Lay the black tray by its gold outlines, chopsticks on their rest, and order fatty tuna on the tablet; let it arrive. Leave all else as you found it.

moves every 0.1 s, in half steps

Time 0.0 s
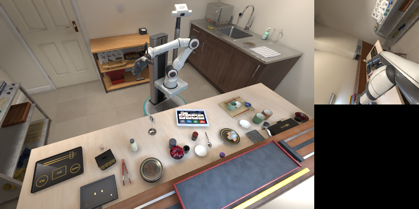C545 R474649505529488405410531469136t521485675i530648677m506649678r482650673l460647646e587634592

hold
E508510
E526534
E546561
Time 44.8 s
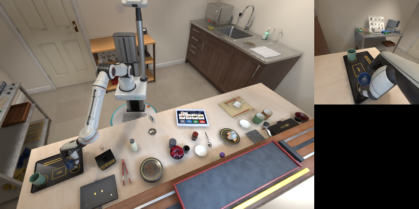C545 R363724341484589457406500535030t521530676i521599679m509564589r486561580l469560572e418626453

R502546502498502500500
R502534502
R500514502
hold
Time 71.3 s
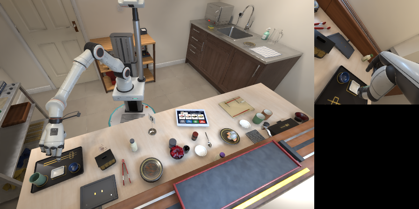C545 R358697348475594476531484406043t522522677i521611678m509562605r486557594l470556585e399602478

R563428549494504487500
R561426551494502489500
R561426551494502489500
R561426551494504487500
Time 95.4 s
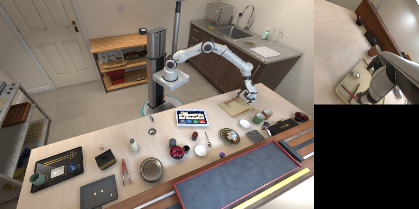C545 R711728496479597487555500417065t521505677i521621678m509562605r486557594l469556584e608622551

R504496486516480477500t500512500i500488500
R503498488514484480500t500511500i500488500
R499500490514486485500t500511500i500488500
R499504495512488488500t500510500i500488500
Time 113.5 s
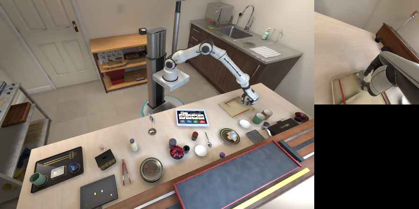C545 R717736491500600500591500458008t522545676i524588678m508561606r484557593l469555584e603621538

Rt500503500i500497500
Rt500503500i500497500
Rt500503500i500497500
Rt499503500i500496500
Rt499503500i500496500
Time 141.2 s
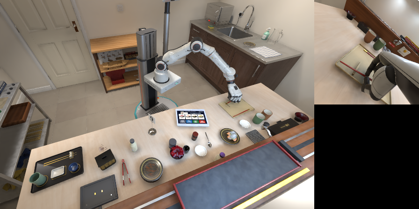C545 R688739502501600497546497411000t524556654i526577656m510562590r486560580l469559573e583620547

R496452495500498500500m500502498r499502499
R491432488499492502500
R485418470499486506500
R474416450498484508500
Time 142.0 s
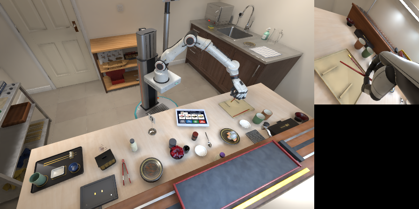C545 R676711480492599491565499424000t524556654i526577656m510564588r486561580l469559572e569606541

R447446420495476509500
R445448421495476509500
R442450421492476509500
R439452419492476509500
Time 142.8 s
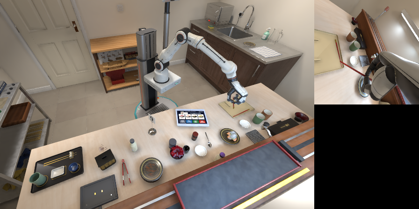C545 R650692444485596475588501453000t524556654i526577656m510564588r485561580l469559572e551597532

R427470424491476507500
R422474424491476507500
R421476425491478507500
R420482427490480506500
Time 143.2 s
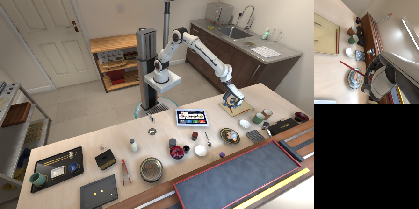C545 R634687427486593466595503468000t524556654i526577656m510564588r485561580l469559572e544596528

R421486430491480504500
R426490440493484503500
R438492452495486504500
R449496460495490504500
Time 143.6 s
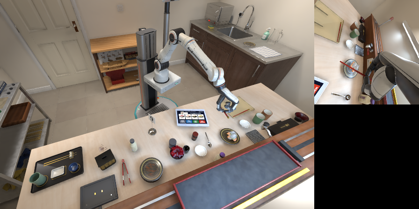C545 R620685414488591460598504480000t524556654i526577656m510564588r485561580l469559572e538595524

R464498471496494502500
R482498487
R494498499
hold
hold
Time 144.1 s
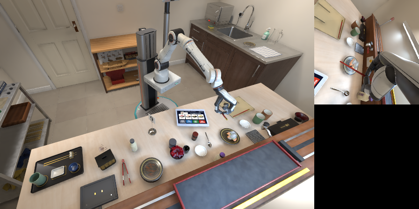C545 R616685412488590459598505482000t524556654i526577656m510564588r485561580l469559572e537595523

hold
R499498502498498499500
hold
R499498502500500500500
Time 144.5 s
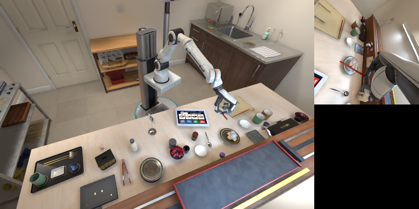C545 R616685412489590458598504482000t524556654i526577656m510564588r485561580l469559572e537595523

hold
hold
hold
B500499499
B500493494
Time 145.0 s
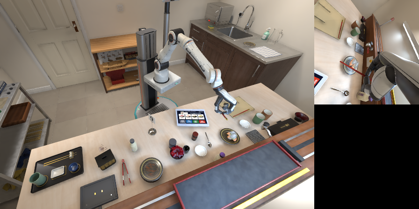C545 R616685412488590458598505482000t524556654i526577656m510564588r485561580l469559572e537595523

B500484486
R495498497 B500474477
B499466469
B498458462
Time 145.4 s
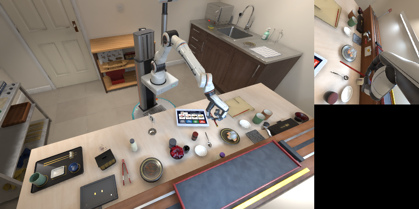C545 R594685395485590459597505474000t524556654i526577656m510564588r485561580l469559572e526595515

B498450455
B498444450
B497439445
B496435441
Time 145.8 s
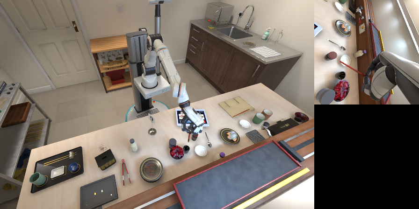C545 R545685369478590462591505460000t524556654i526577656m510564588r485561580l469559572e498595498

B496432438
B497431437
B496431437
B496431437
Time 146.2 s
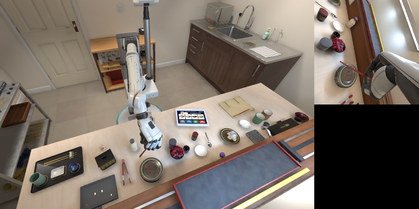C545 R481685347472590467582505443000t524556654i526577656m510564588r485561580l469559572e459595483

B496434440
B497437442
B497442447
B498449453
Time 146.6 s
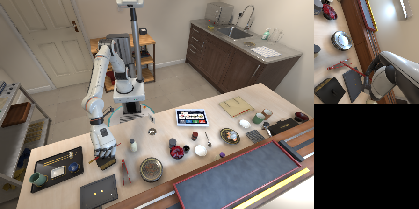C545 R422685338467590472572504430000t524556654i526577656m510564588r485561580l469559572e423595476

B499456460
B499464467
B499472475
B500481483
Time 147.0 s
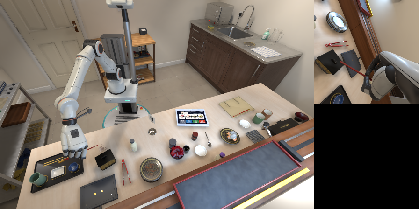C545 R390685338465590475565504424000t524556654i526577656m510564588r485561580l469559572e400595474

B500492492
hold
hold
hold
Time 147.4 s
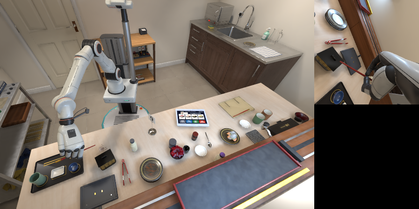C545 R388685338464590475564504424000t524556654i526577656m510564588r485561580l469559572e397595474

hold
R481510507502502498500
R461524512505506495500
R440538518509508493500
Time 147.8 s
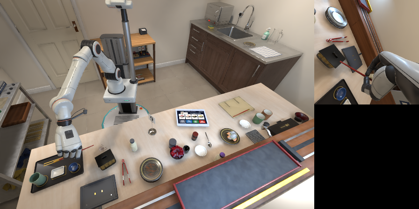C545 R383688339465591478563505422000t524556654i526577656m510564588r485561580l469559572e396596474

R428546521511510490500
R417552525506514489500
R415556528502516489500
R414558530498516490500
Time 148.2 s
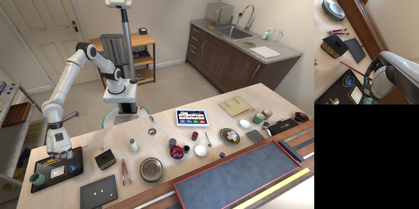C545 R365701345472595486554504416000t524556654i526577656m510564588r485561580l469559572e389599471

R412558530496516490500
R414556530496516490500
R414558530496514490500
R414560530496514490500
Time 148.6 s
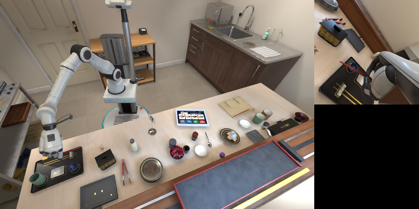C545 R348712350477596486546498411000t524556654i526577656m510564588r485561580l469559572e380602469

R413556528498514488500
R425548522510512486500
R433542515522510484500
R453538508526508484500
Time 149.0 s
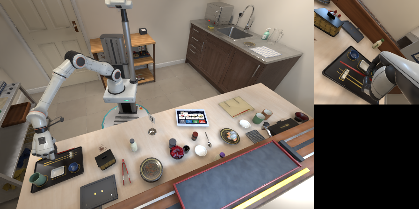C545 R331725355489599498537502407000t524556654i526577656m510564588r485561580l469559572e370610464

R468536505526506484500
R484536503522506486500
R494540501519506489500
R500538500511504492500
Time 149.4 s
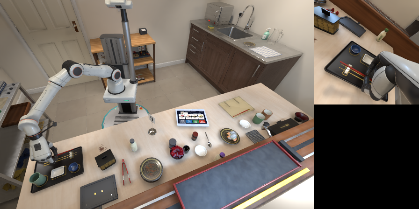C545 R328733356499599513534512407000t524556654i526577656m510564588r485561580l469559572e363623457

R500530500506502497500
R500514500502502500500
R502502500
hold
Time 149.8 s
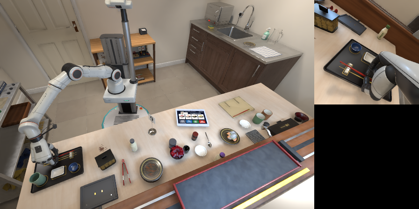C545 R328737356501599516533515407000t524556654i526577656m510564588r485561580l469559572e362627455

hold
hold
R498500502
R496504503
R496506503
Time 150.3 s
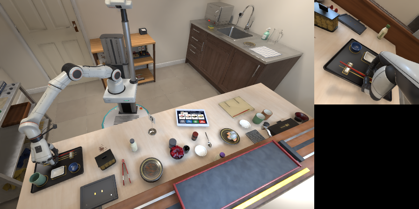C545 R327738356501599515533514407000t524556654i526577656m510564588r485561580l469559572e361627455

R498506502
R498508502
R500508502
R502508502
